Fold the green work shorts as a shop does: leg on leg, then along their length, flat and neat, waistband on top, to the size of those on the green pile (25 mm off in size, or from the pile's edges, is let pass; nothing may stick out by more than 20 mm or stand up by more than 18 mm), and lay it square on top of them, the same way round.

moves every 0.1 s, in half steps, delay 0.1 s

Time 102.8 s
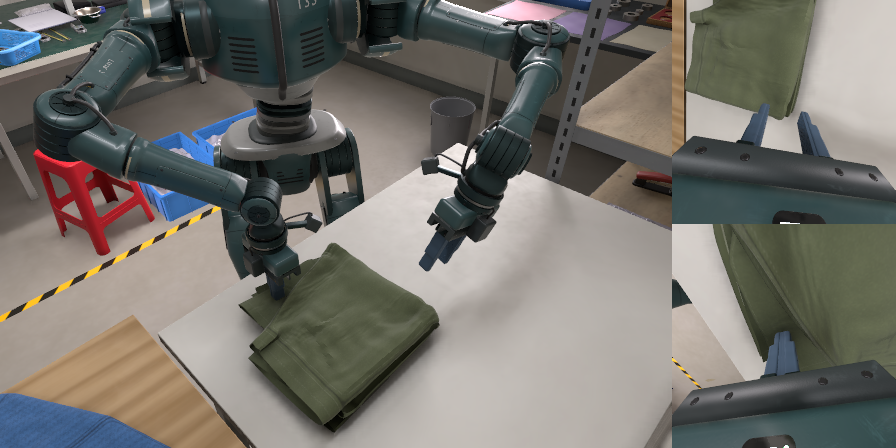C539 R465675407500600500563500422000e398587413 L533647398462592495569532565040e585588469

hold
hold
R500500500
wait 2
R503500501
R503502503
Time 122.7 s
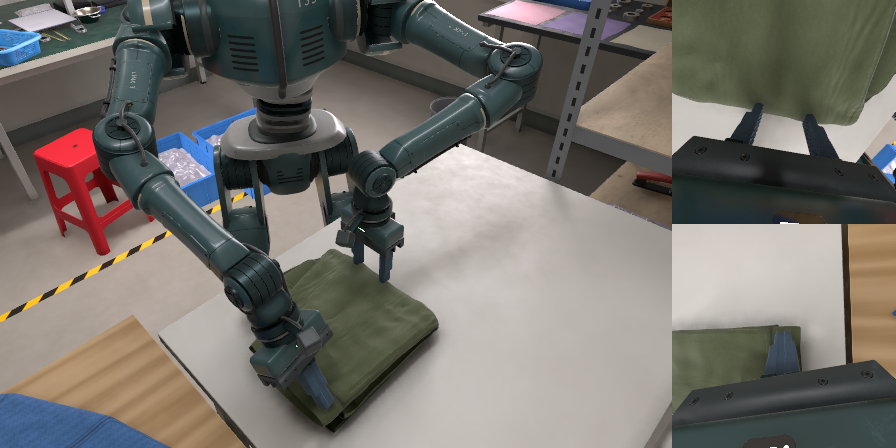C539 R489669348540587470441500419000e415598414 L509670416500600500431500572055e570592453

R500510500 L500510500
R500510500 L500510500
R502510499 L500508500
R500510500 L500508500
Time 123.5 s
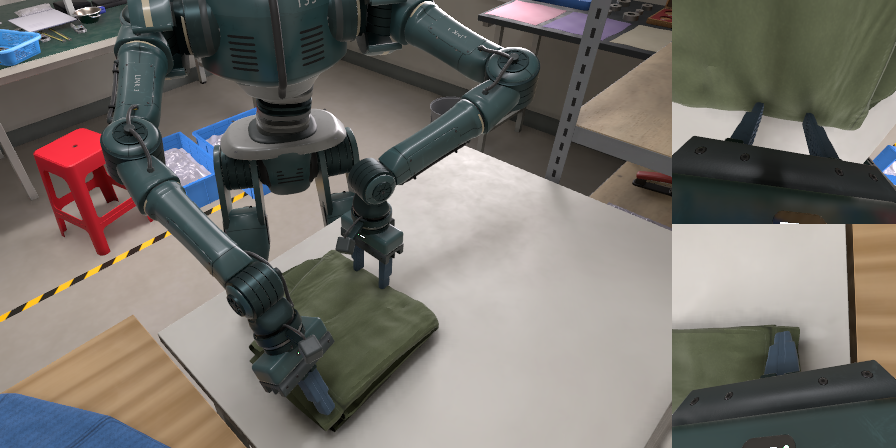C539 R489672348540587470441500419000e417600415 L509673416500600500431500572055e570594453

R500506500 L500506500
L500506500
hold
hold
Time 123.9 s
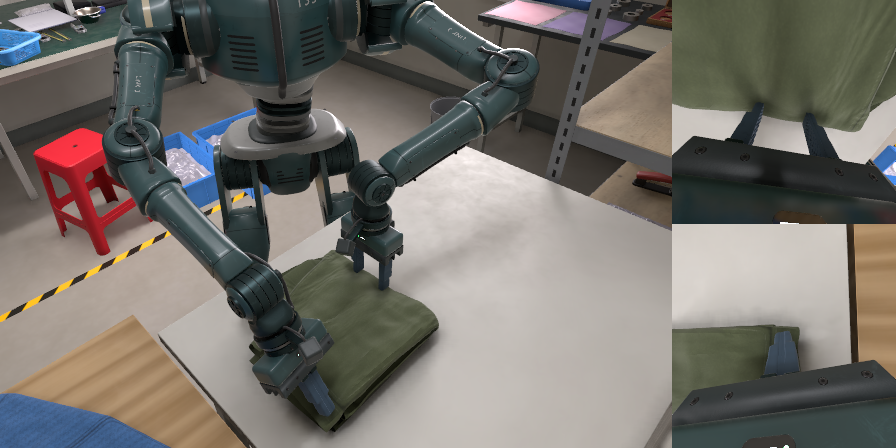C539 R489673348540587470441500419000e418601415 L509674416500600500431500572055e569594453

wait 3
R500496500 L501498502
R500490500 L501492502502500499500
R499484498 L500484500
R500478500 L499476498
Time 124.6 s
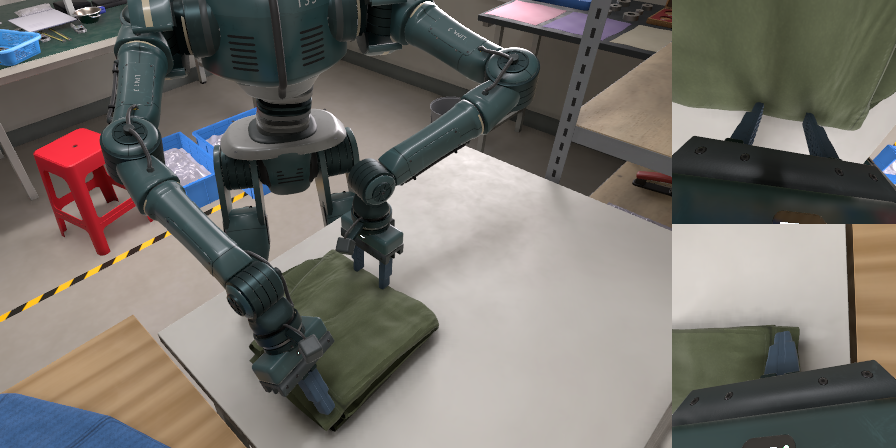C539 R489672348540587470441500419000e417600415 L509673416500600500431500572055e569594453

R500472500499500498500 L502470499
R498466501499500498510 L502468499500500500503
R493464503499498498507 L506470498499500503500
R487464505498494496509 L510472494496502506500
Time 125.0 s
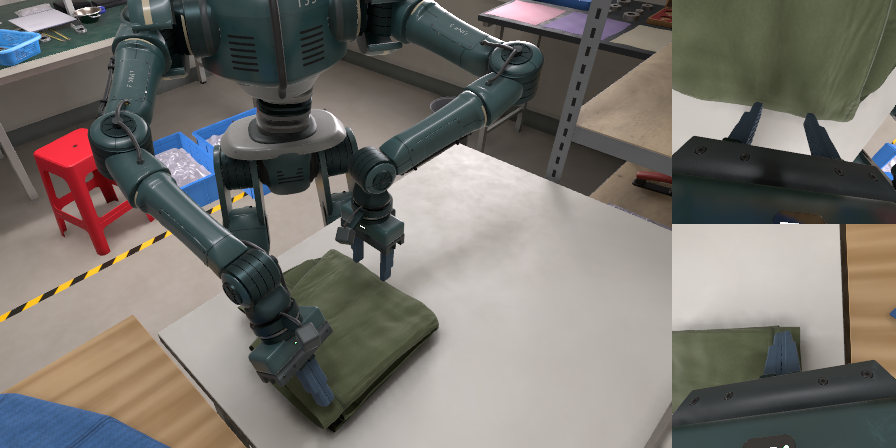C539 R489666348541586470441500419004e414597414 L509667416500600500431500572058e570591453

R484474509500494496500 L513478495495504509500
R482484509500492494504 L515488494496506510503
R480490510500492494500 L517492493496506510500
R477492512500492494505 L518492492494504511503
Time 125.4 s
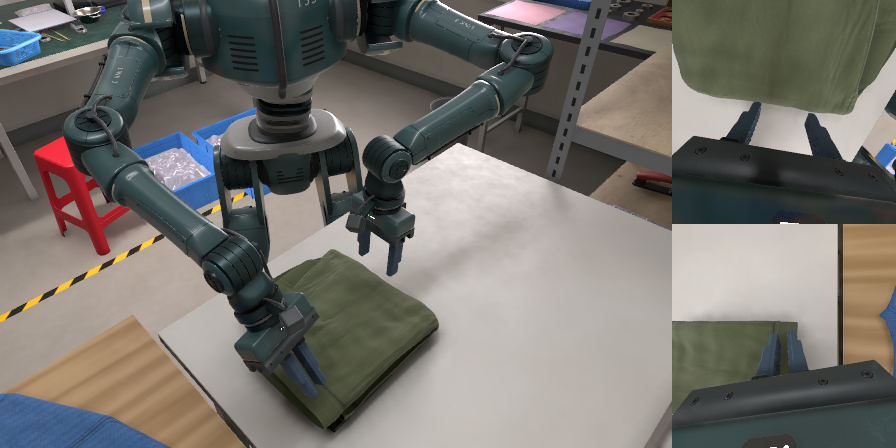C539 R485661350545584472445501416011e406594413 L512663415493600497433498575061e575589457

R477490512499490492500 L518490492494504511500
R475490513497490493506 L520490492495506513500
R473490513497490493500 L520490492493506514500
R473490513499490492506 L522490491493506514506
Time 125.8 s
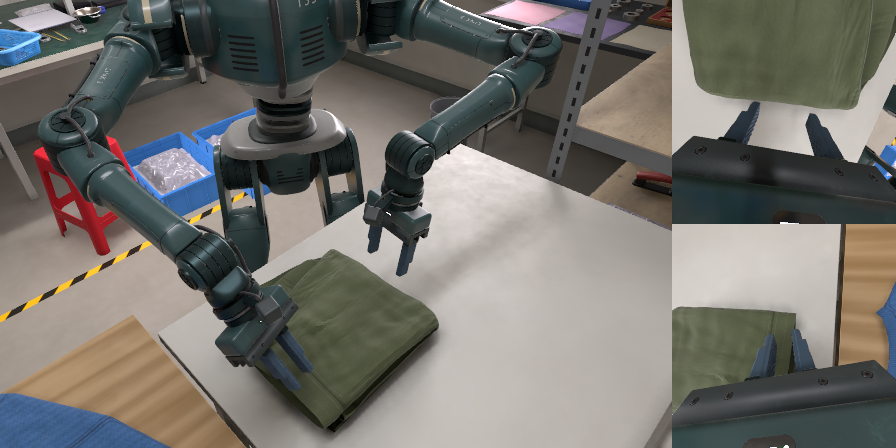C539 R480658352551582473451502413022e397594414 L516661413484598493437495577064e580589463

R471490514499490492500 L524490490493508514500
R471490514498488490506 L525490487491508515500
R469490515498488490500 L523490488491506515500
R467492516498488490507 L524490490492506516506
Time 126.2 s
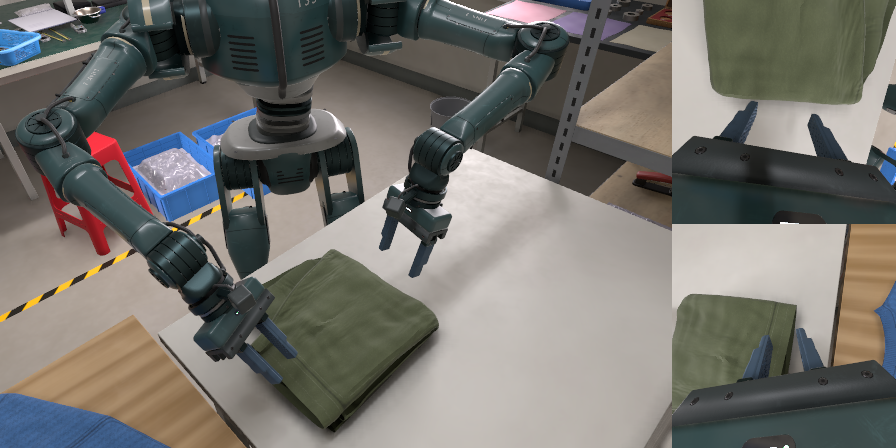C539 R474656355559577477459504409034e387596416 L522658411473596488442494581070e585589470

R468492517498488490500 L527492491492508516500
R468492517498488490507 L528492489492508516503
R466496516498486490500 L528494489492508516500
R466496516498486490506 L528494489492508516503
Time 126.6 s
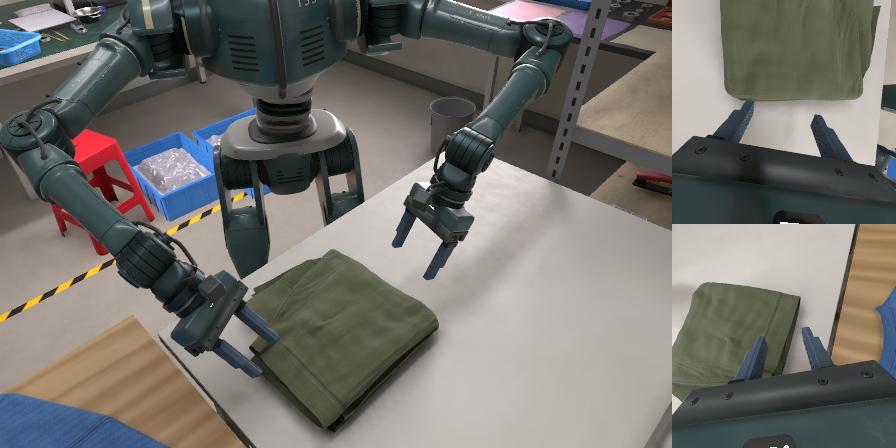C539 R467654359566572481467505406049e378598420 L527656409461591484447492585079e589590477

R466498516498488490500 L528494489492508516500
R466498518498488490507 L528496489492508516504
R466500516498486490500 L526498489490508517500
R466502516498486490507 L528498490490508517503
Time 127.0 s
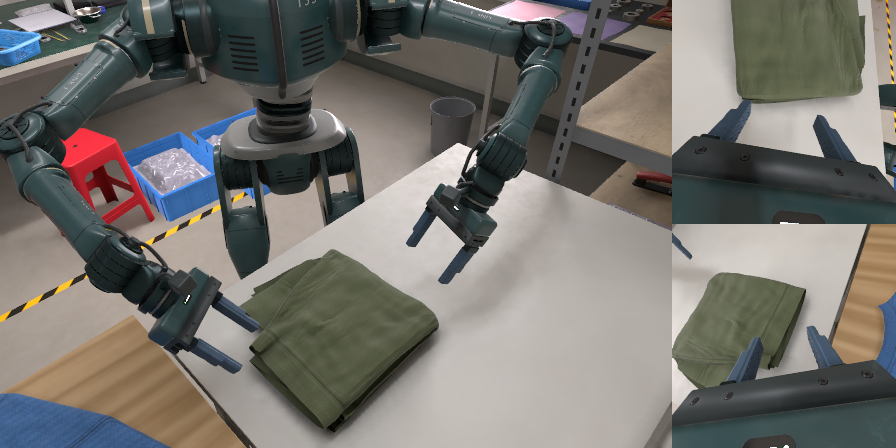C539 R459654363573567487477506403062e371601425 L533655406449584481454492588086e591591482

R466504516498488490500 L528500490492508516500
R466504518498488490507 L528500490492508516504
R466506516498488490500 L527502491492508516500
R466506516498486490506 L527504491492508516500
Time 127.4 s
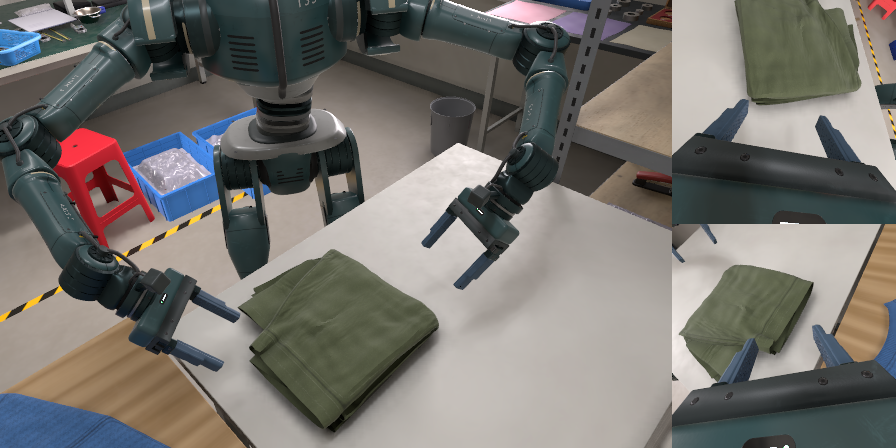C539 R452655366579561493487505401076e366604430 L539655404438575479460492591093e592594485

R466508516498488490500 L526504489492508516500
R468510517499488492506 L526504489491508515506
R468510517499488492500 L527504491491508515500
R469508515498488490505 L525506492491508515500
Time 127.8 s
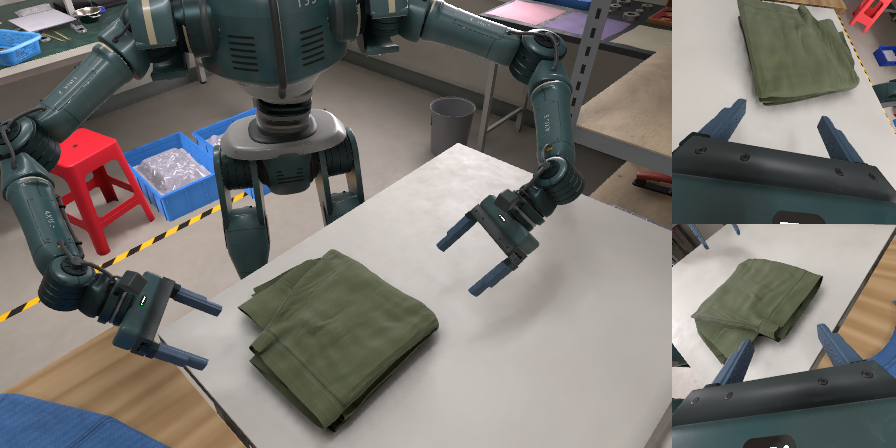C539 R445656370583555500497504400088e363607433 L545656402428566479466494594099e591598486

R469512515498488490500 L525506492493506514500
R471512514499490492506 L523506493493506514505
R471512514497490493500 L523508493495506513500
R474510515497490493504 L523508493495506513500
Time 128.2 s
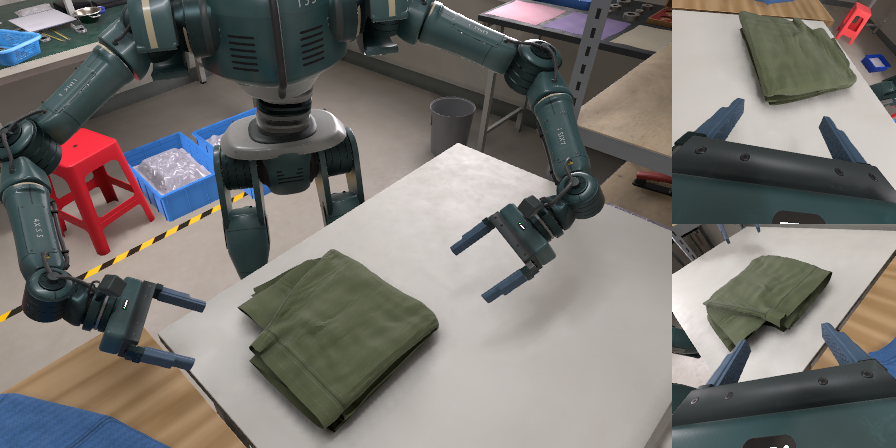C539 R438659373587550506505503400099e361610436 L550657400420557479472496596104e589602484

R475510513500490494500 L521506493494506511500
R477510512500492494504 L519506494494506511504
R479510511500492494500 L517506493494506511500
R479510511498492494503 L515506494495504509500
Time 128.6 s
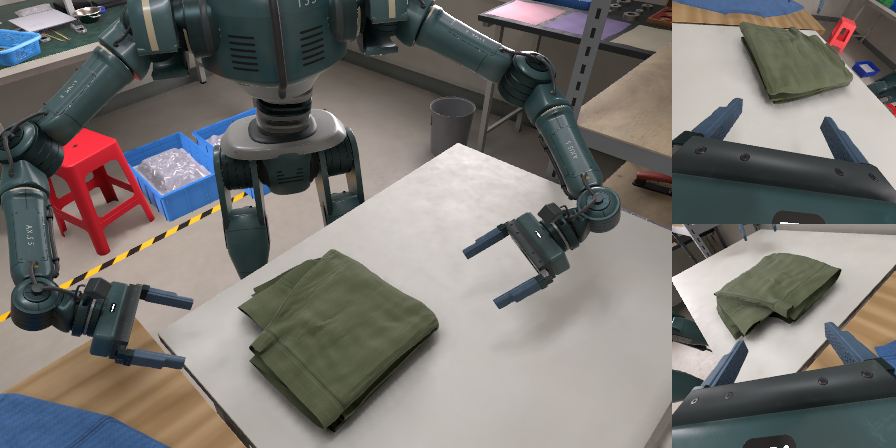C539 R433661376589545511512501401107e361612437 L555658399415549480477498597108e586606479

R482508509498492494500 L516504496495504509500
R484506509500494496500 L514504497497504508500
R491504504 L507504497
hold
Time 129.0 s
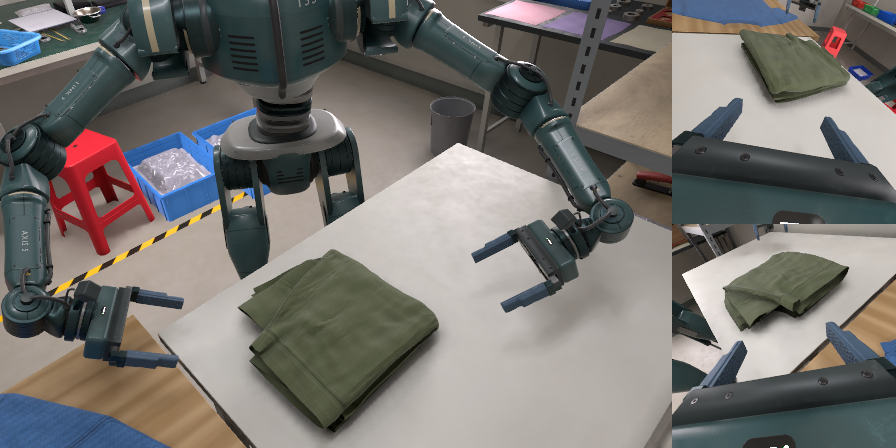C539 R429663378589542515517500401110e361613438 L558659398411543482480499598108e582609474

hold
hold
hold
hold
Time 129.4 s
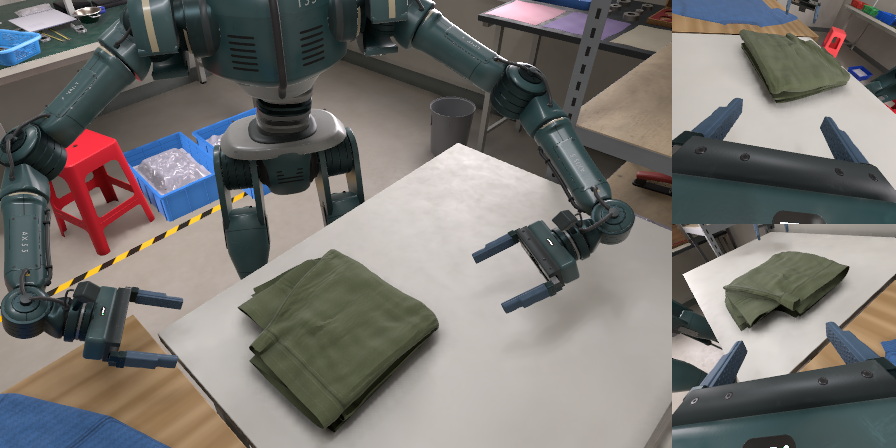C539 R429663378589542515517500401110e361613438 L558659398411543482480499598108e581609473

hold
hold
hold
hold
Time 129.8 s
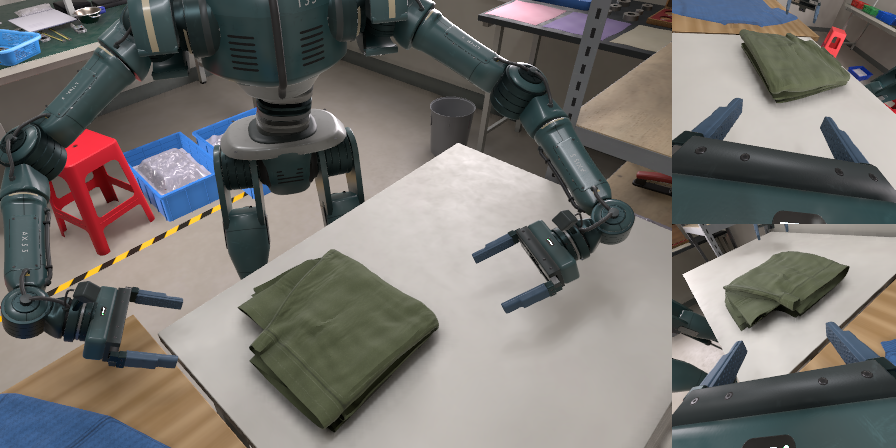C539 R429663378589542515517500401110e361613438 L558659398411543482479499598108e581609473

done
